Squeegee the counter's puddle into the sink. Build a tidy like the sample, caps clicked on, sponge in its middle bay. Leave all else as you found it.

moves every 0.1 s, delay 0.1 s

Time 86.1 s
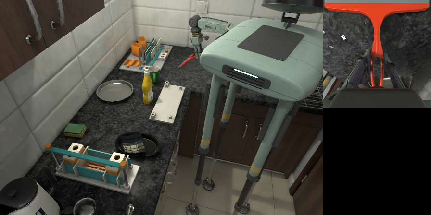C541 R570707635522597487552500585028e628651588

hold
hold
R501502500
R507502499499501498500
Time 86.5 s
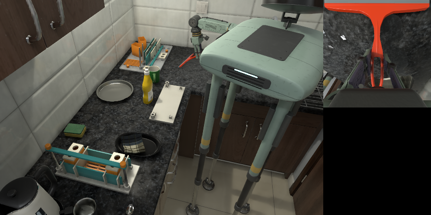C541 R570707635522597487552500585028e628651588

R519501496499502498500
R531501494498503498500
R538500494498503499500
R540501493499503499500
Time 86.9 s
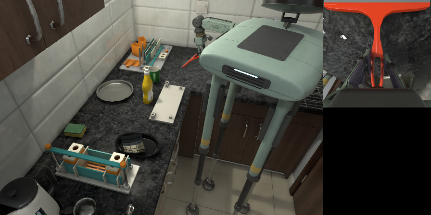C541 R578707633522597486554500584028e635651588

R541500493499503499500
R539500493499503499500
R539500493499503498500
R540501493499503499500
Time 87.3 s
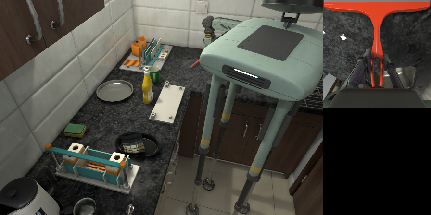C541 R594707630522597486557499582028e652650588

R539500494499503499500
R540500494
R538500494499502499500
R539501494499502499500
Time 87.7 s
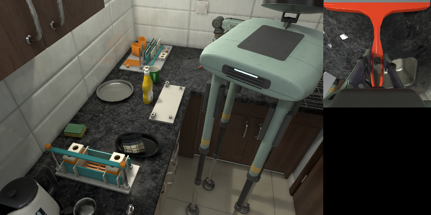C541 R610707628521596485560499580028e668650584

R538501494499503499500
R539500493499503499500
R538500493
R539501493499502499500
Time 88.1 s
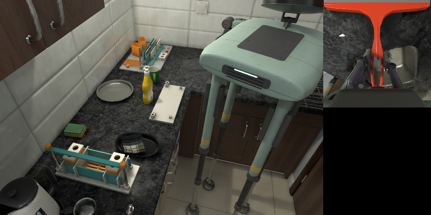C541 R628707625521596484563500578028e684650577

R538501493499503499500
R538500492499504499500
R538500491499504499500
R538501489499503499500
